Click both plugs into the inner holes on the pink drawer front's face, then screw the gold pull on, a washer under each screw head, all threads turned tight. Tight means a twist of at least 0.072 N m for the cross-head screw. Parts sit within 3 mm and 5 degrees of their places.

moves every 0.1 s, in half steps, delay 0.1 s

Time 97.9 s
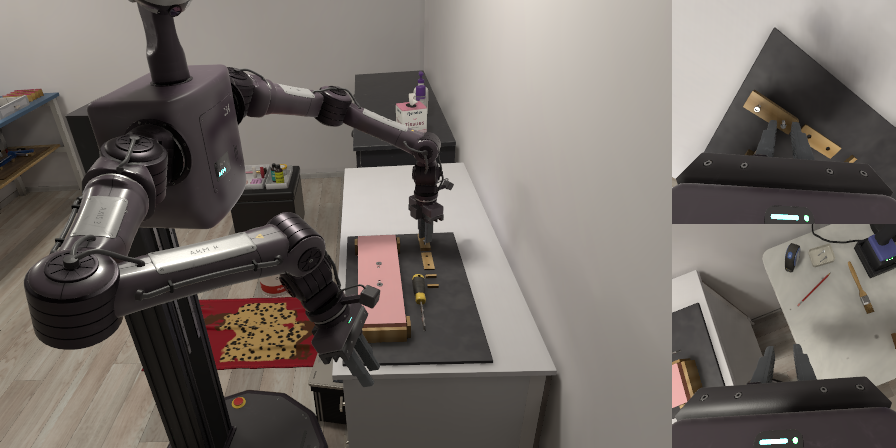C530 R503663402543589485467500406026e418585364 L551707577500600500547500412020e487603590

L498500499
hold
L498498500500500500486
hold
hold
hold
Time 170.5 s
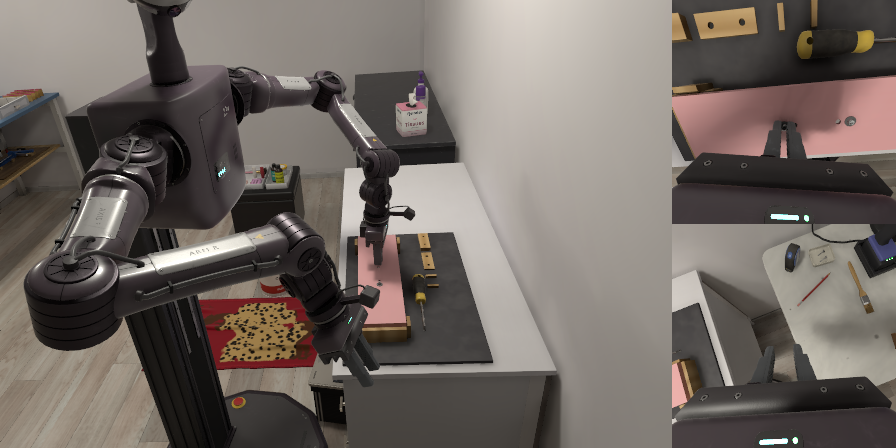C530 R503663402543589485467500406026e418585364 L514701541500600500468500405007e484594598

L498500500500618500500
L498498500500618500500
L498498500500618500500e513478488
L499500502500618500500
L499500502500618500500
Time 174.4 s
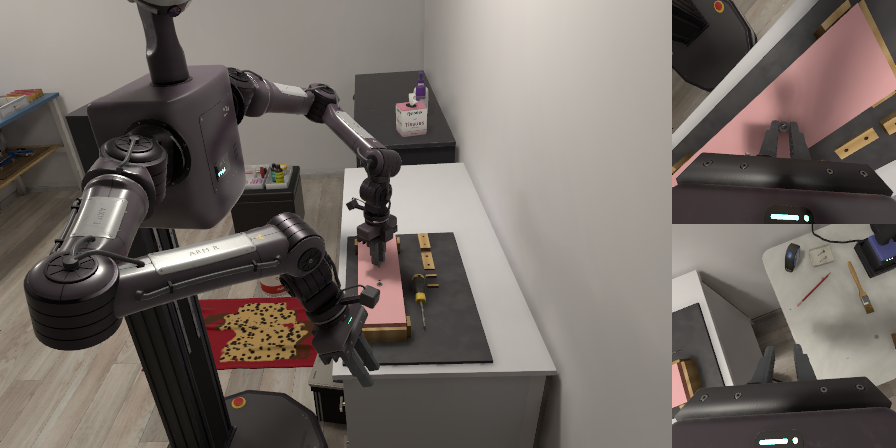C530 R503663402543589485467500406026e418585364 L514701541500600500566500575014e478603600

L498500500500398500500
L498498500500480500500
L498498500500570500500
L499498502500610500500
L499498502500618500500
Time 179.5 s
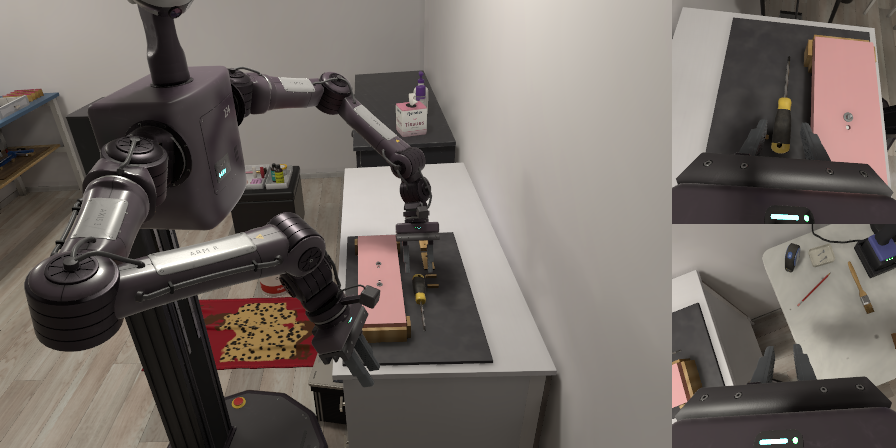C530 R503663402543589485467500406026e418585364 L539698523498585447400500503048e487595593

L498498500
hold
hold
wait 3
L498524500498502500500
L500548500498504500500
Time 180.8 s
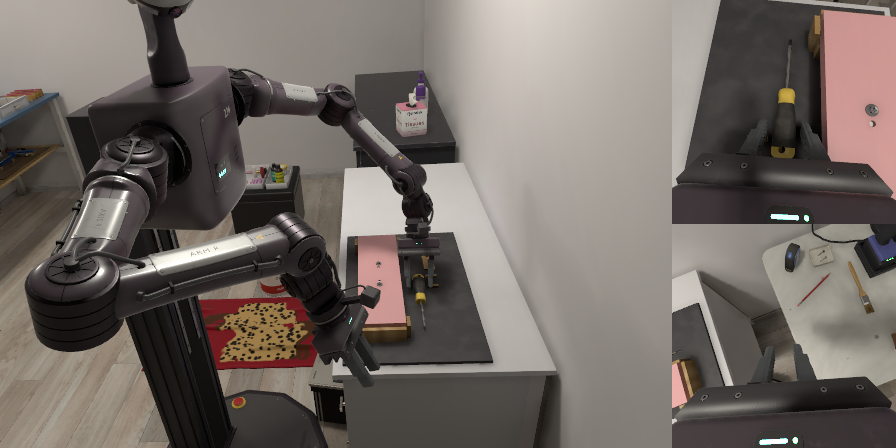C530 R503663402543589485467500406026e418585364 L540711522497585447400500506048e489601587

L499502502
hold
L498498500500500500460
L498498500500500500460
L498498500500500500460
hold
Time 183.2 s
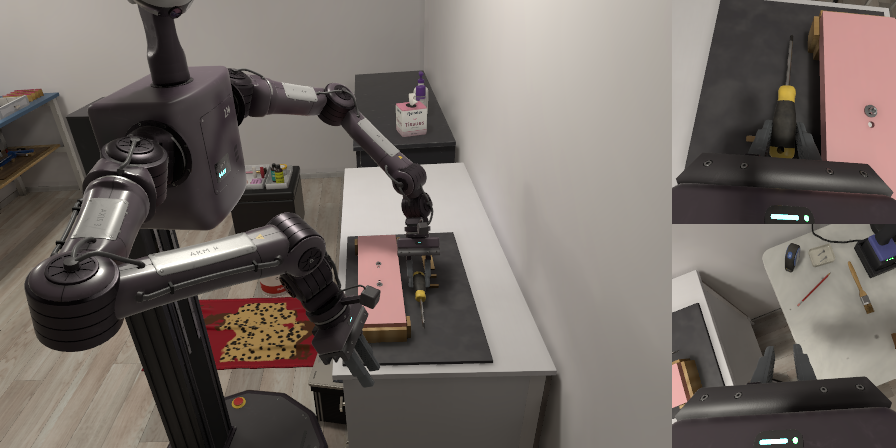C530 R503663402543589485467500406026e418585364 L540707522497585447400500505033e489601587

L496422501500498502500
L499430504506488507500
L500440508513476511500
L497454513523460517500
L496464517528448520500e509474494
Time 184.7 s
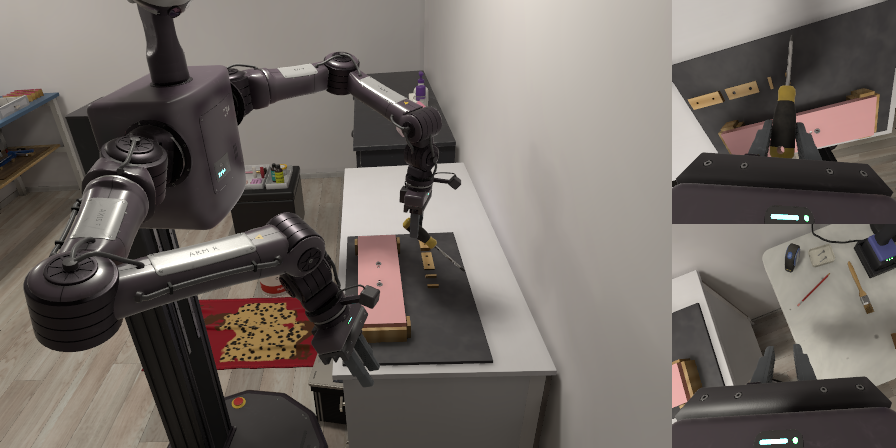C530 R503663402543589485467500406026e418585364 L538673534492600498469496405033e494580585

Re506500500 L494474516501442529500e515466461
L494472516501444529500e513470462
L496472516503444528500e512482468
L494478516501444529500e509494473
L495482514494444526500e503498489
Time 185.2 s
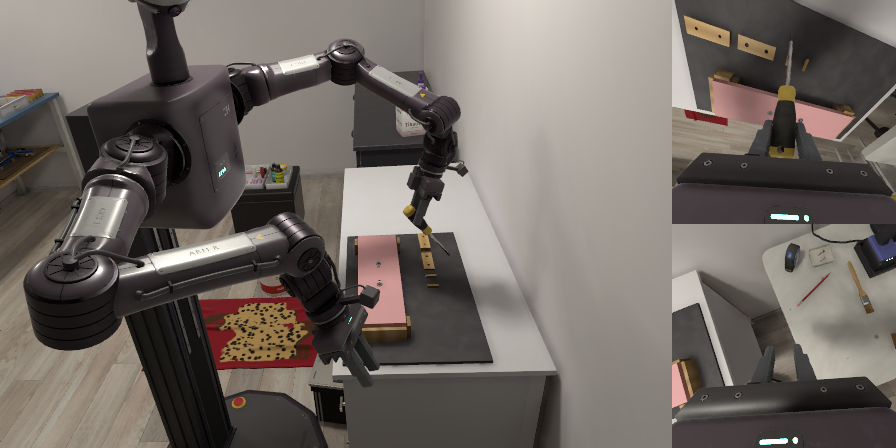C530 R503663402543589485467500406026e418585364 L538667538468594489525497403033e498571577

L497486513490442523500e496506509
L496490516485442522500
L496492516481444521500
L497496513478444520500
L497500513478442520500
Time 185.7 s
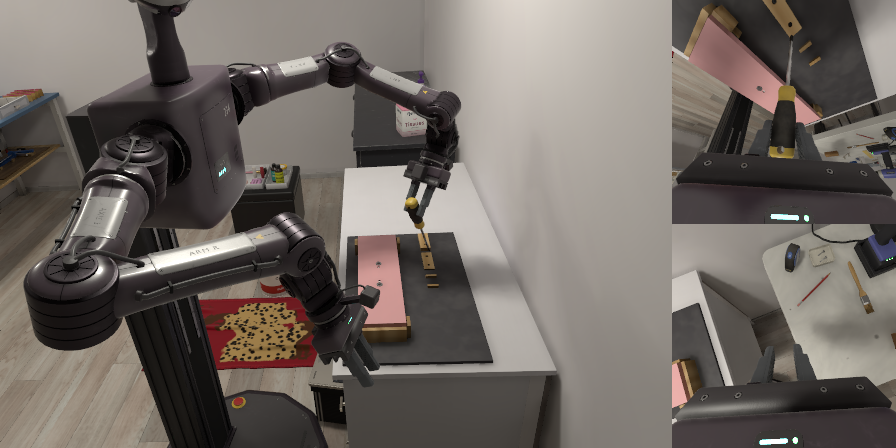C530 R503663402543589485467500406026e418585364 L538664541462582457572497430033e495574583

L499506513478442520500
L501510512476444519500
L502520514471446514500
L501530520465450509500
L501532518470460506500
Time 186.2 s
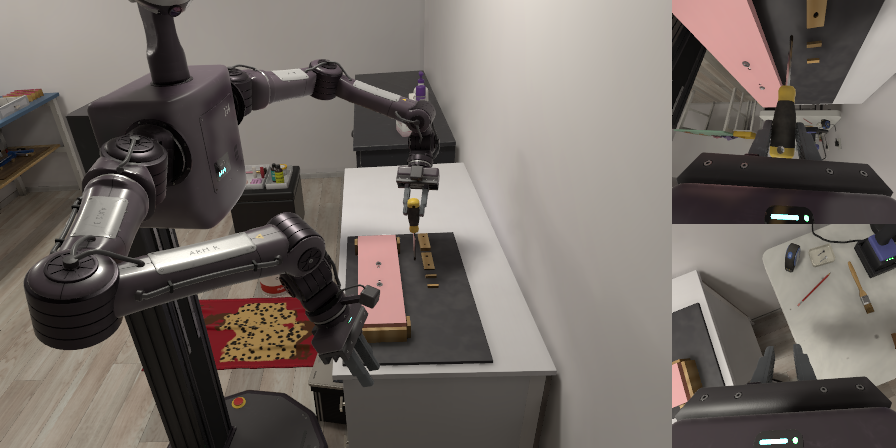C530 R503663402543589485467500406026e418585364 L538668545482562423597500477033e482587601

L501528512480472503500
L501524504490486501500
L498520499
L497510497500500500500
hold
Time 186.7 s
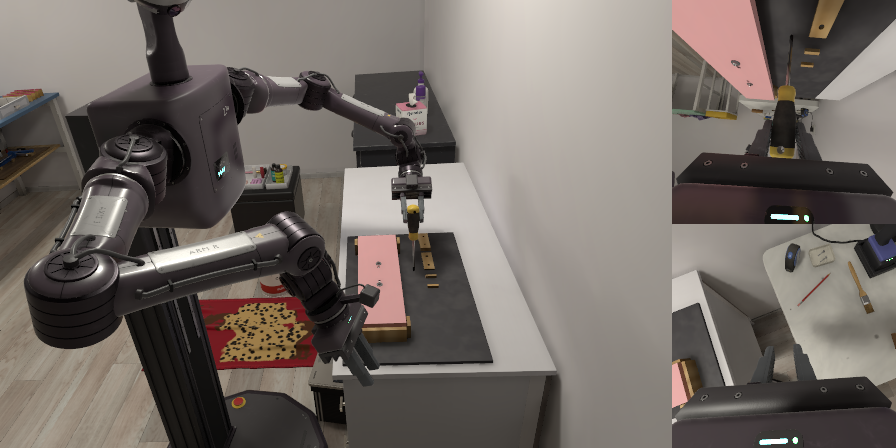C530 R503663402543589485467500406026e419585364 L539674548495550414600500494033e473596607

hold
hold
L498510499508500500500
L495512497524500498500
L496516501536500497500
L495518505541500498500
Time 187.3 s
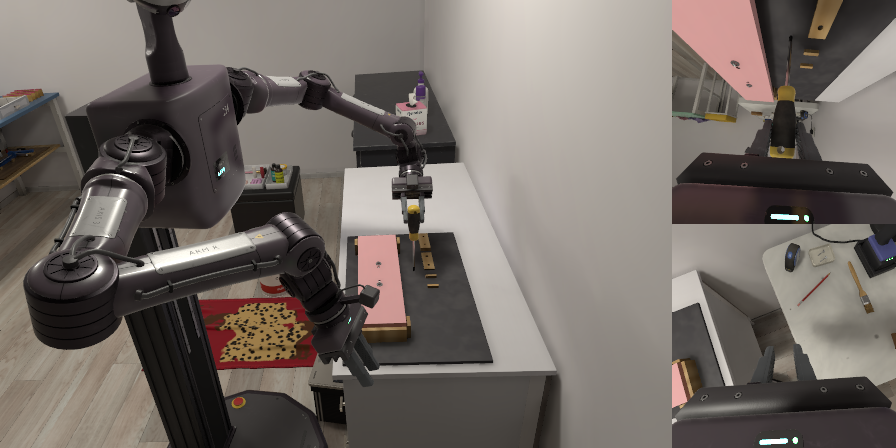C530 R503663402543589485467500406026e419585364 L539674547495555417600500494033e473595608

L494520508543500499500
L493520506543500497500
L493520504541500500500
L493522506541500500500
L493522506543502497500
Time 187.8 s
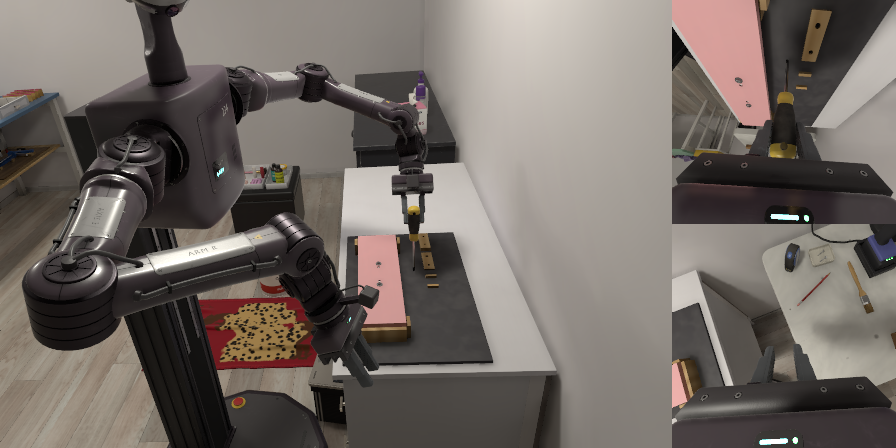C530 R503663402543589485467500406026e419585364 L539674546497579439600500495032e473590608

L494520508545502497500
L496520507545500497500
L496518507545500497500
L494518508545500497500
L493518506545500497500
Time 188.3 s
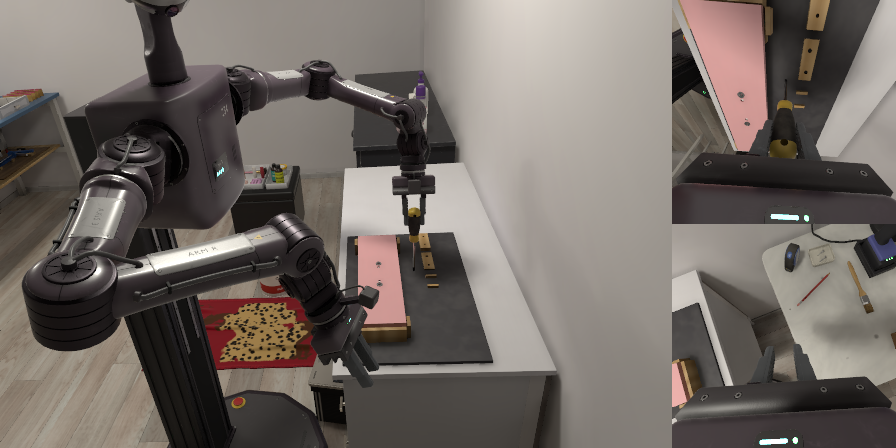C530 R503663402543589485467500406026e419585364 L539675545498595469600500495032e479588604

L494516508543502497500
L496514507543502497500
L496514509537500499500
hold
hold
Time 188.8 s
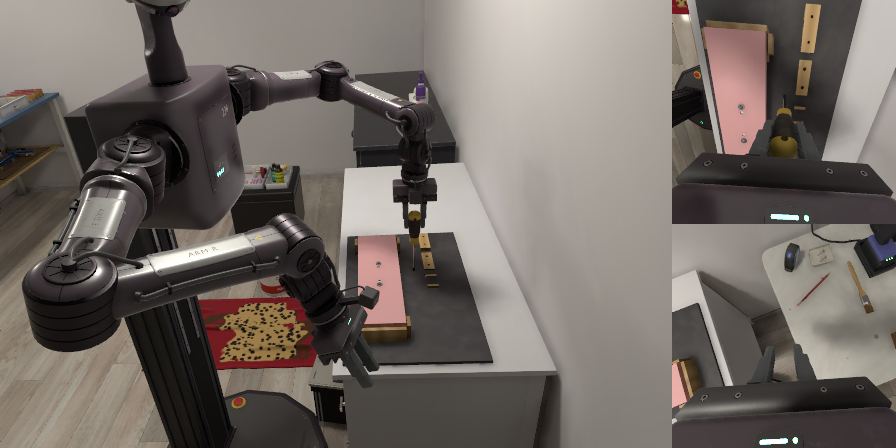C530 R503663402543589486467500406026e419585364 L539675544500600499600500495032e488587594

hold
hold
L495474514e507472494
L495436512506500500500e506438499
Re504500501 L498410500498500499500e499428504
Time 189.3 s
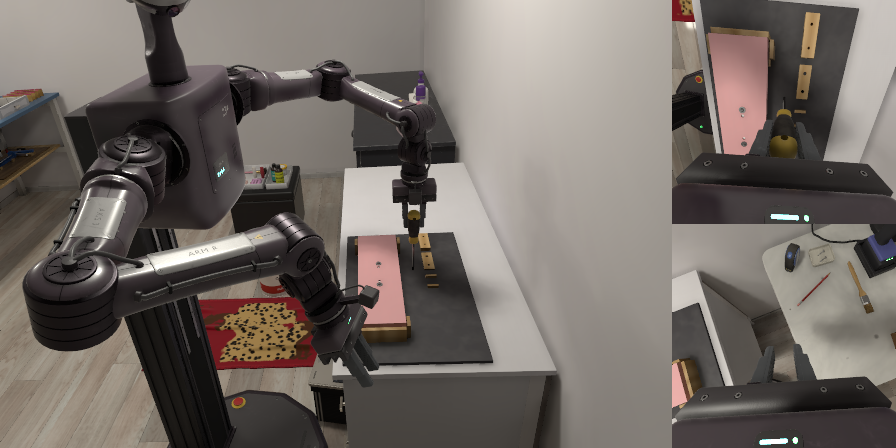C530 R503663402543589485467500406026e419585364 L538674545499600503600501495031e489585593

L488412495496496499500e493434506
L471426475495476497500e494440500
L455444452495454497500e495448497
L442468436493442496500e498458492
L437484432491436496500e501462487
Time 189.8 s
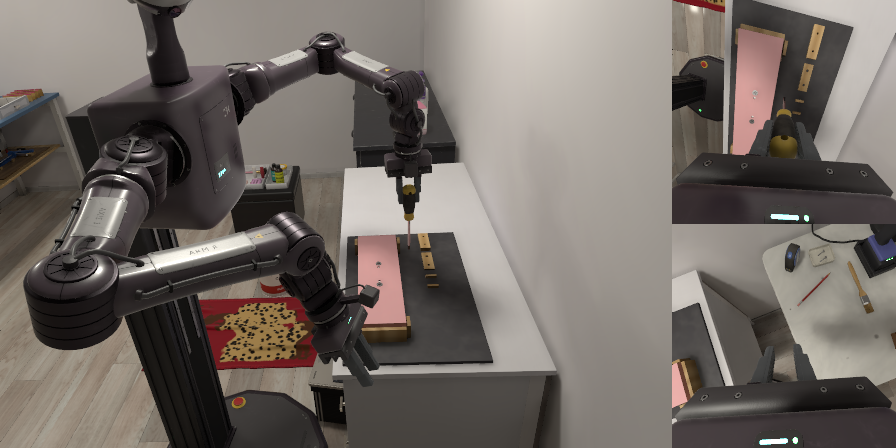C530 R503663402543589485467500406026e418585364 L533654540502600499599498513031e487568595

L434500430491432496500e506474484
L435510434491432498500e513496480
L444524442491428498500e519514479
L457536455491422498500e523524476
L476538477493412498500e521526476
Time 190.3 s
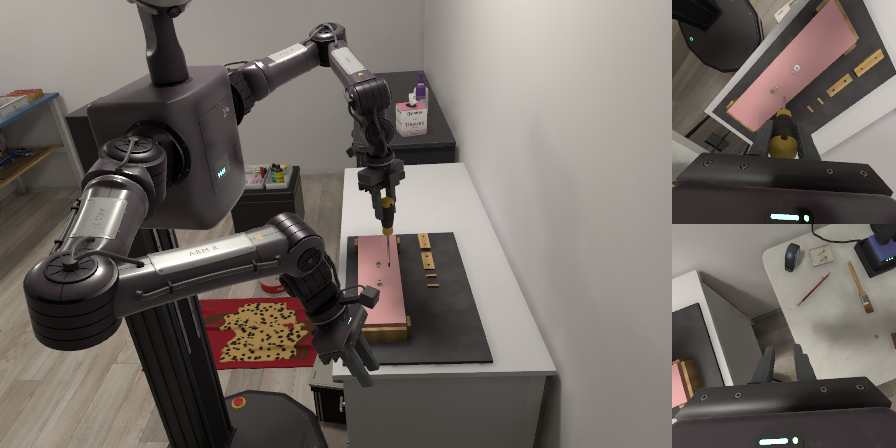C530 R503663402543589485467500406026e418585364 L517654521508600495572498570031e489563591

L493534498498410499500e516522483
L499520504498442500500e509512487
Le503502495
L499498504500496500500
hold
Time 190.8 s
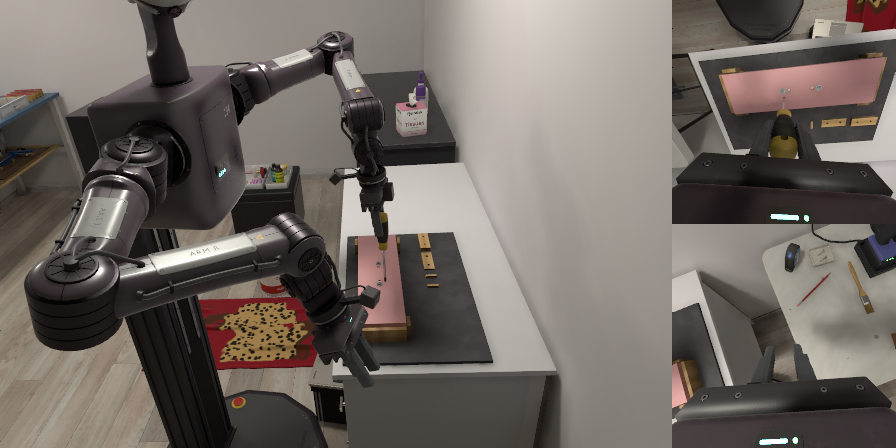C530 R503663402543589485467500406026e418585364 L515662518511599498522500598031e492567587

hold
L498498500
hold
hold
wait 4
L486498502500500502500
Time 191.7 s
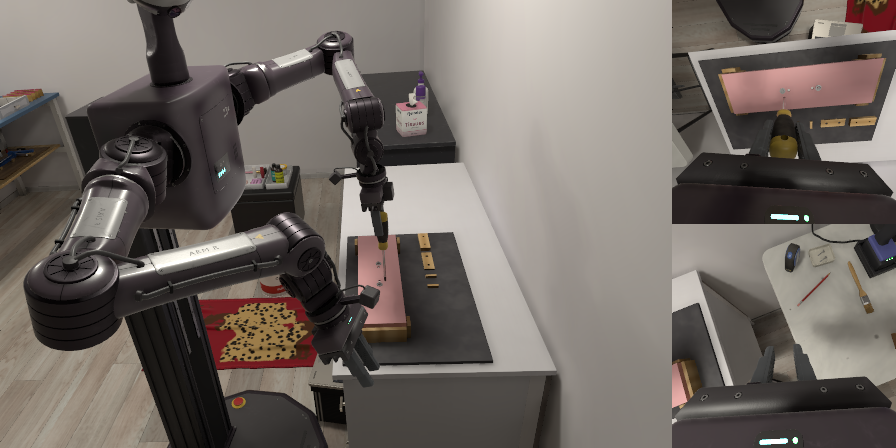C530 R503663402543589485467500406026e418585364 L515661518511599498521500598031e492567587

L477500500501502506500
L481504499
L492506500
L498510500
L499512502
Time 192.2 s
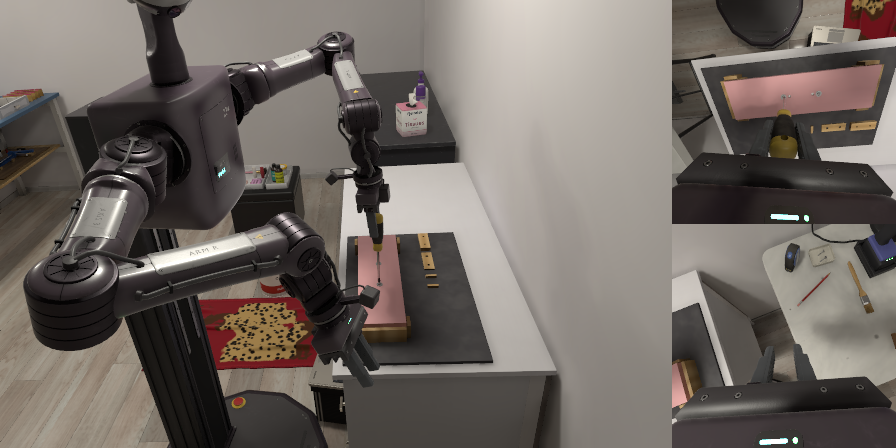C530 R503663402543589485467500406026e418585364 L512662518508600499522499598031e493568586

L499514502
hold
hold
L499504502
L499496502
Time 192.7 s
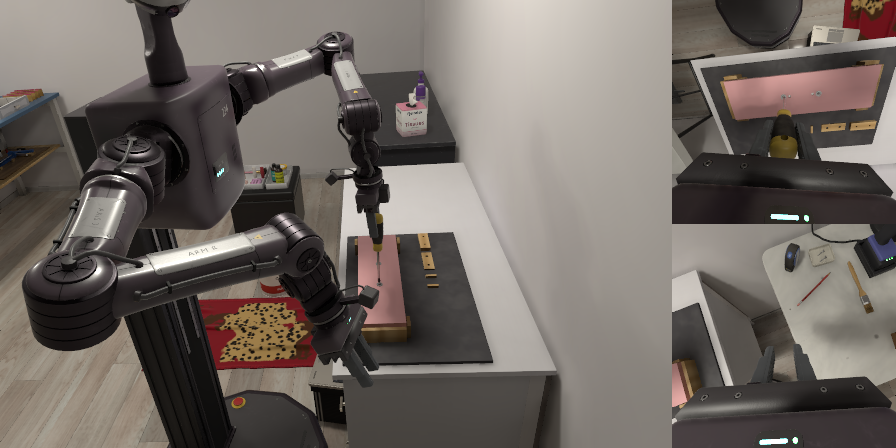C530 R503663402543589485467500406026e419585364 L512662518508600499522499598031e493568586

L498498500
L498502500
L496508501
L497510503
hold
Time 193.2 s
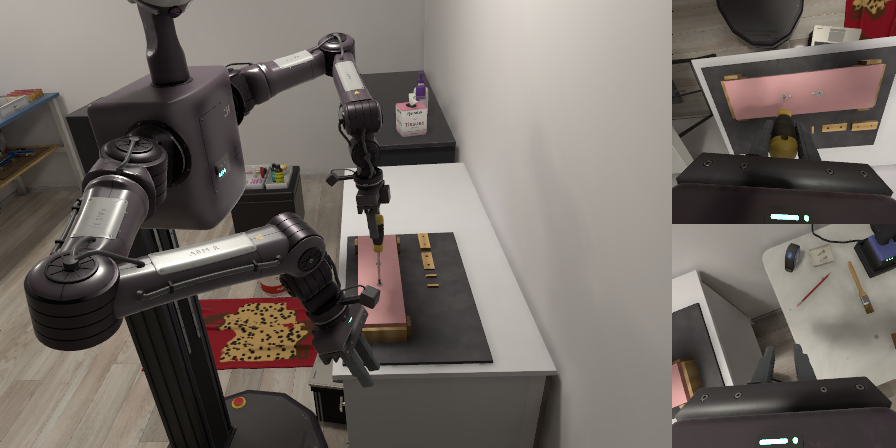C530 R503663402543589485467500406026e418585364 L512663517508600498522500598031e493568586

L499508502
hold
hold
L499508504500528502500
L497508505500558502500
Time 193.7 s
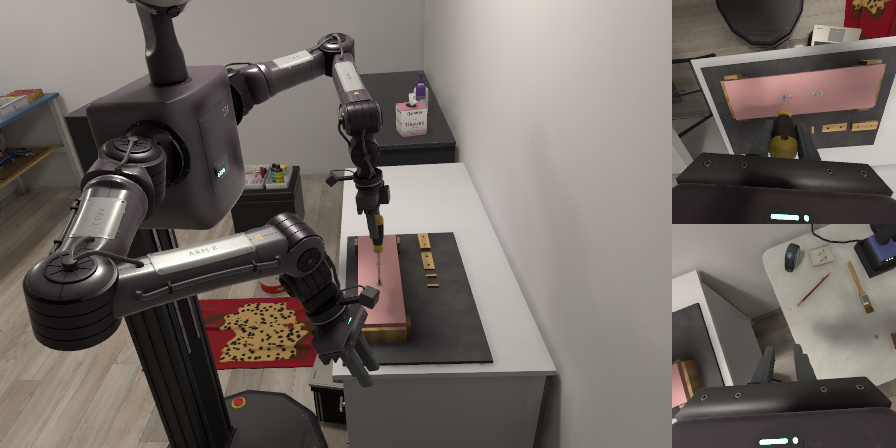C530 R503663402543589485467500406026e419585364 L512663517509600499522499598031e493568586

L498508507498570500500
L498508507500572500500e494494510
L500508506500570502500e498490500
L499508504500570502500e500492498
L499508504502572500500
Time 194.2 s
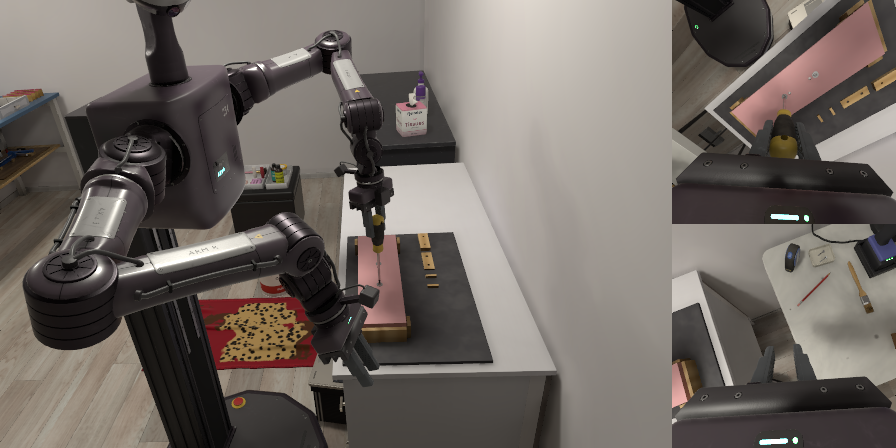C530 R503663402543589485467500406026e419585364 L512663518506600494574500568031e491567589

L499508504502572500500
L499508504500572500500
L499508504500568500500
L499508504500552500500e504494491
L499500502500476500500
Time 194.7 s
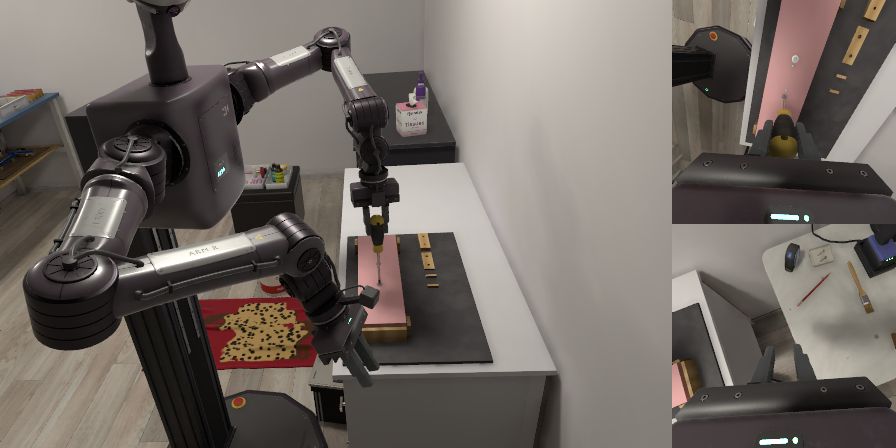C530 R503663402543589485467500406026e419585364 L512663518501600492600500509031e491565589

L496500501500456500500
hold
hold
hold
L499502502500528500500
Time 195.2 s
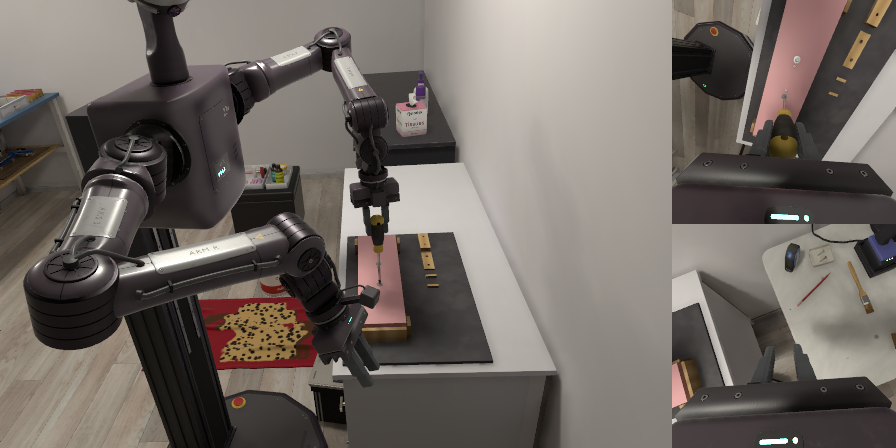C530 R503663402543589485467500406026e419584364 L512663518502600492598499520031e491565589

L500506502500550500500
L500506502500538500500
hold
hold
hold
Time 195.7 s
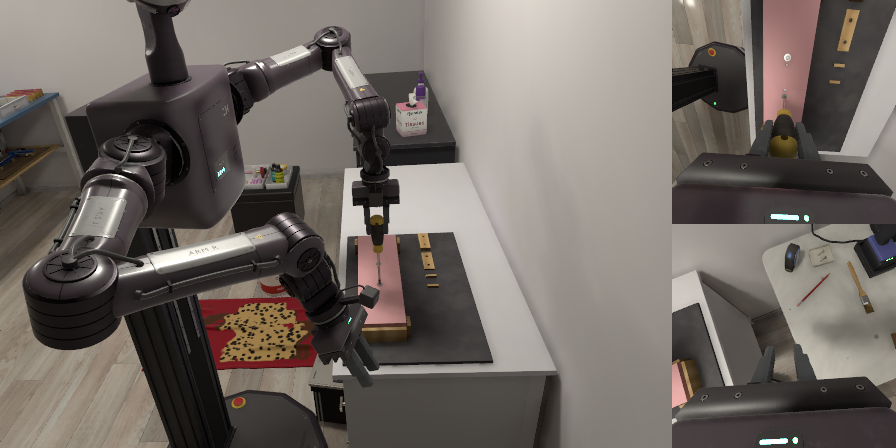C530 R503663402543589485467500406026e419584364 L513663518500600492600500495031e491565588

L499508502500516500500
L500508502500530500500
L500508502500522500500
hold
hold
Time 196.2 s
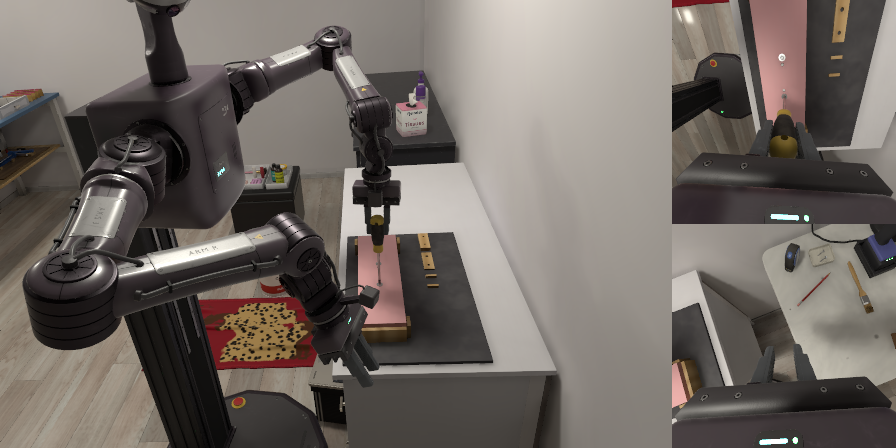C530 R503663402543589485467500406026e419584364 L513663518498600492598500482031e491564588

L499508502500520498500
L499508502500540498500e504492491
L500508502500546500500e505490488
L500508502500546500500e505494488
L499508502500548500500e505494488
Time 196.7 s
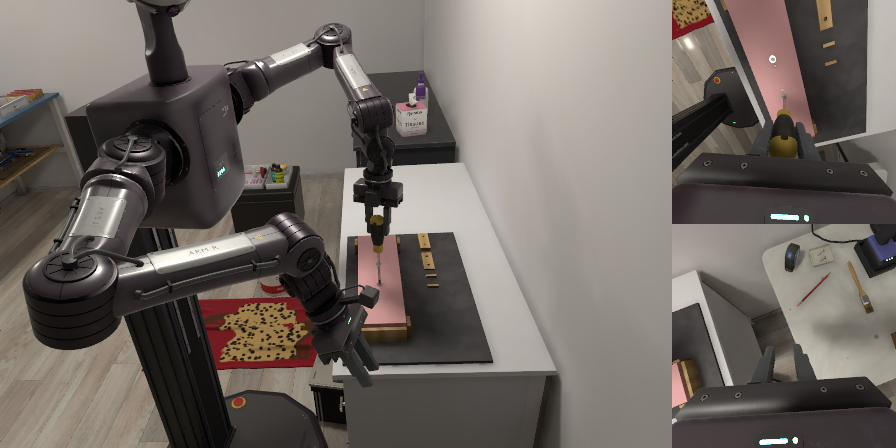C530 R503663402543589485467500406026e419585364 L513663518496600493590500456031e492563586

L499508502500546500500e506494490
L499508502500534500500e506496490
L499508502500522500500
L497508503500518500500
L497508503500518498500
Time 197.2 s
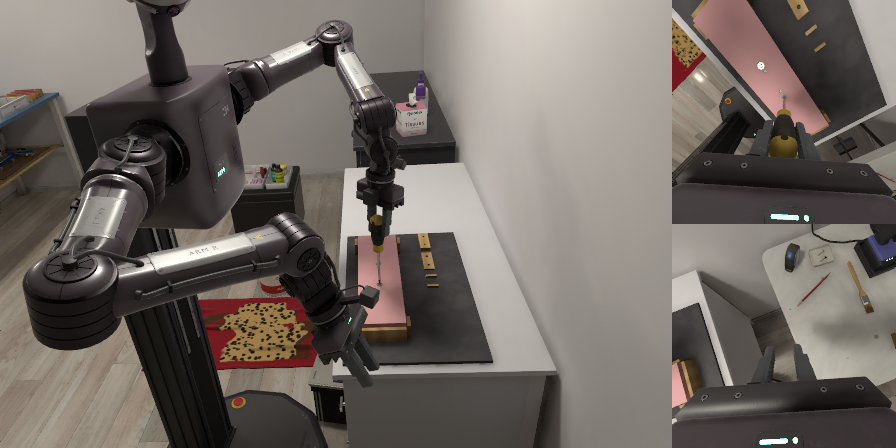C530 R503663402543589485467500406026e419584364 L514663518494600494572500431031e493561584

L497508503500516500500
L499500502500498500500
hold
hold
hold
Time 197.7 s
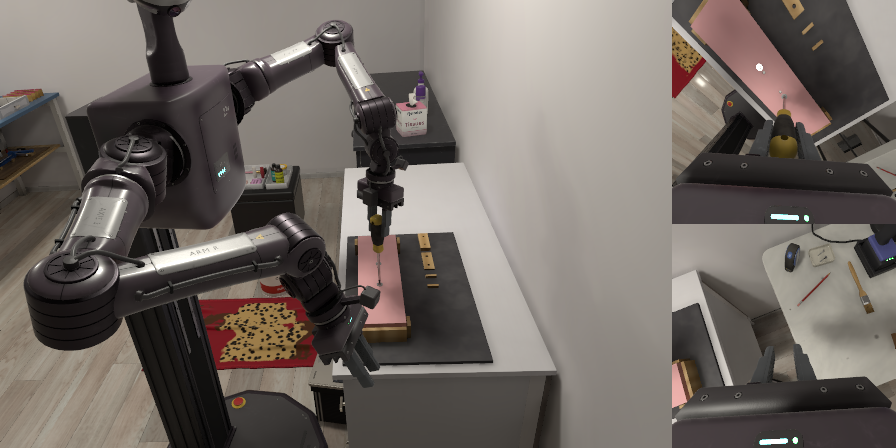C530 R503663402543589485467500406026e419585364 L514663518494600494569500428031e493561584

hold
L498502500500528500500
L500506500500550500500
L500506500500536500500
L499506502500514500500
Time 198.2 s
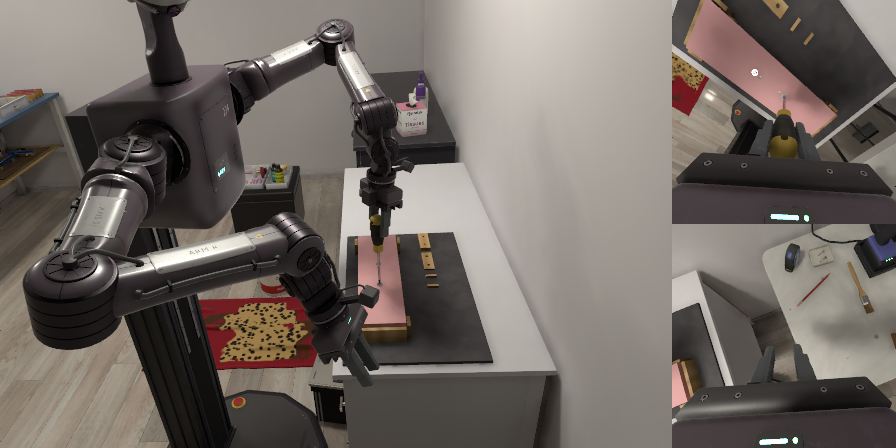C530 R503663402543589485467500406026e419584364 L514663517493600496551500414031e493560582

hold
hold
L499506502500524500500
L498506500500548500500e507490480
L498506500500556500500
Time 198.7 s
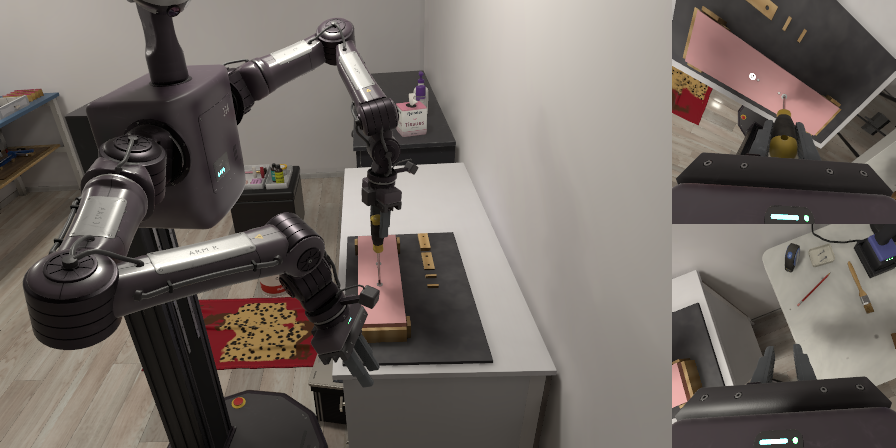C530 R503663402543589485467500406026e419584364 L514663517492600497540500408031e494559581

L498508500500554500500
L499498502500488500500
hold
hold
hold
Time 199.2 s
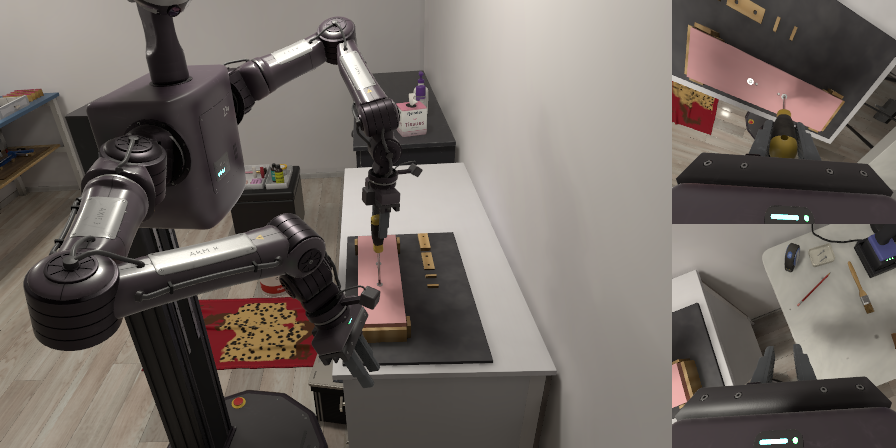C530 R503663402543589485467500406026e419584364 L514663517492600498531500405031e494558580

hold
L498504500500528500500
L498506499500550500500
L498506500500538500500
hold
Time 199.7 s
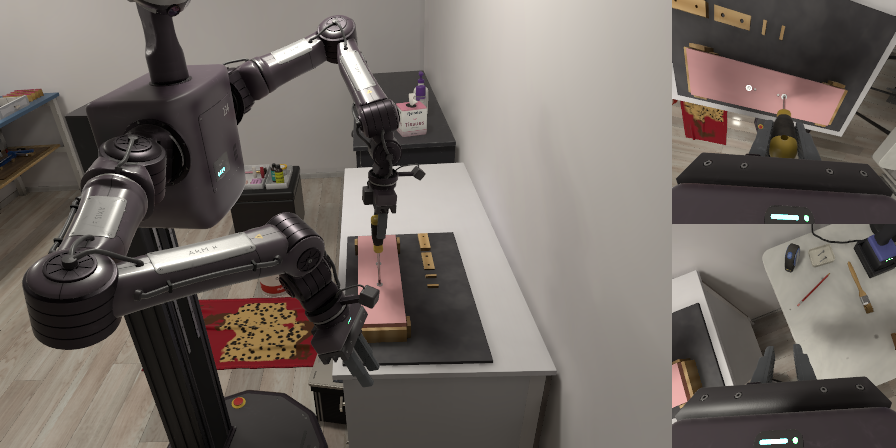C530 R503663402543589485467500406026e418584364 L514663517491600500510501400031e495557578

hold
hold
L499496502500494500500
L499488502500484500500
L499482511500464498500
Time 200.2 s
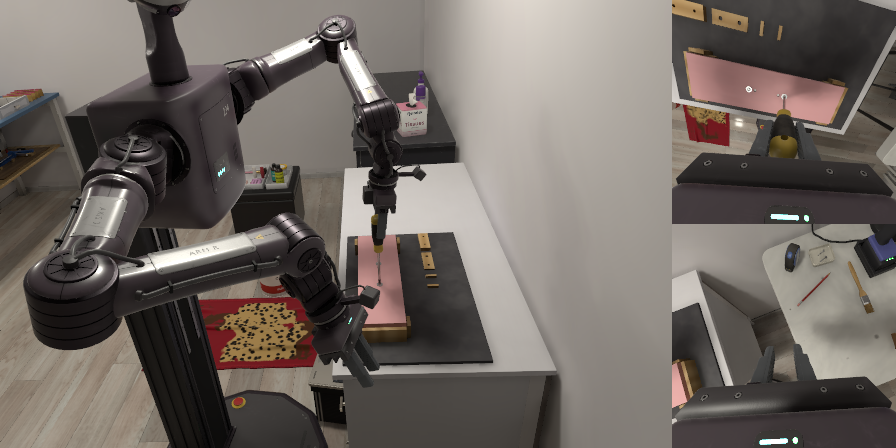C530 R503663402543589485467500406026e419584364 L514662517491600500511501401031e495557578

L497482521500442498500
L498486532500422498500
L499492537500408498500
L502496539500402500500e477518547
L503496536500400500500e477512539
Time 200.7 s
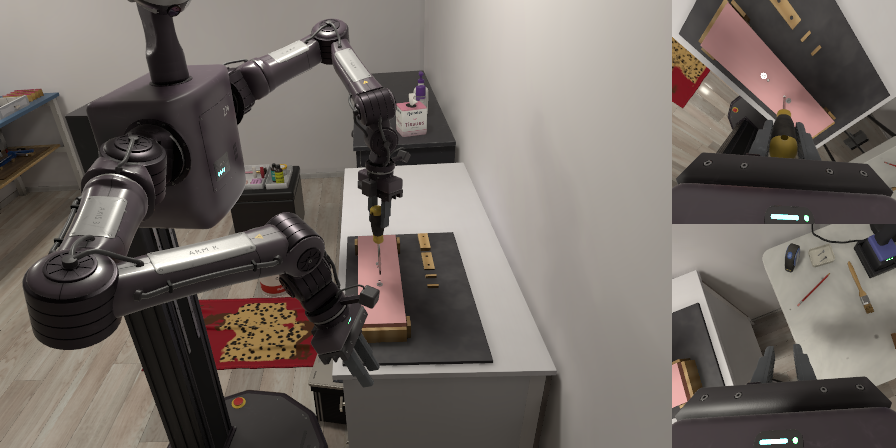C530 R503663402543589485467500406026e418584364 L514659524495600494570500429031e490560588

L503496534500400500500
L501496535500400500500
L501498535500400500500
L500500533500400500500e481510523
L500502533500402502500
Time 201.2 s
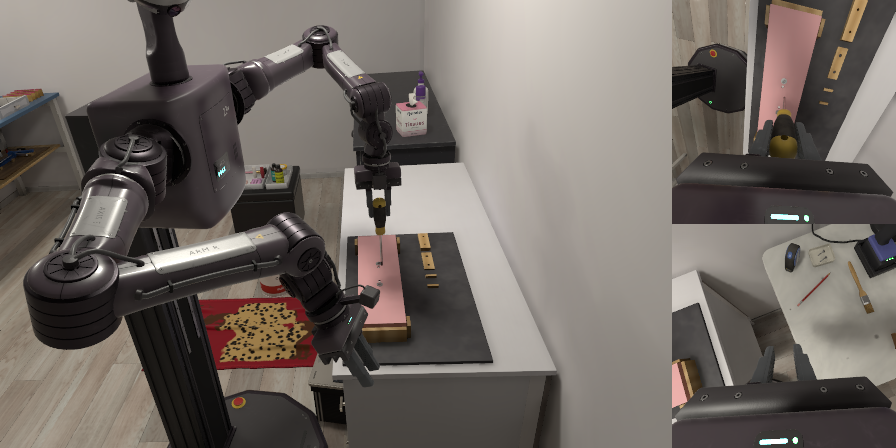C530 R503663402543589485467500406026e418584364 L515659533502600492599500516031e482565600

L502500531500402500500
L500502531500400500500
L499502527500400500500e492506508
L500502516500400500500e502502500
R498498500 L499502504500408500500e511506493
